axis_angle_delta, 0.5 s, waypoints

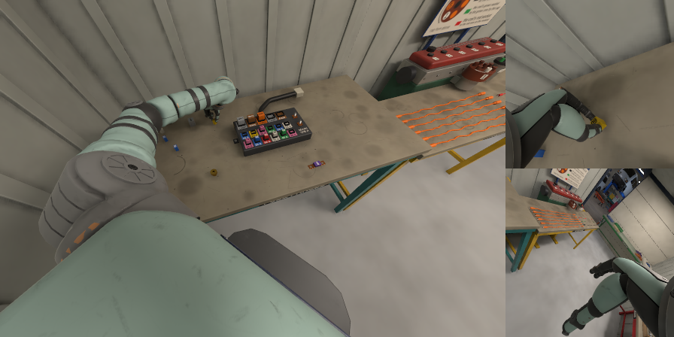R 356 -472 358, 0 0 -100, 91 -42 0, 81, tips 13 -10 103, 18 89 104, 3 90 105. L 467 553 31, 0 0 -100, 17 -99 0, 1, tips 13 -30 104, 13 -50 105, 6 -37 60. Base. Camera 79 42 556, 43 33 -84, 57 -82 -3

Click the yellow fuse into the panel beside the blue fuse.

right position: 0.0 0.0 0.0; rotation: 0.72 -0.70 0.00 0.1
left position: 0.3 -2.6 7.4; rotation: -0.01 0.03 -1.00 12.1; gripper: 0.0; thumb: 0.1 -1.3 -0.4; index: 0.2 1.2 -0.5; middle: 0.0 0.0 -0.5
base: 0.0 0.0 0.0
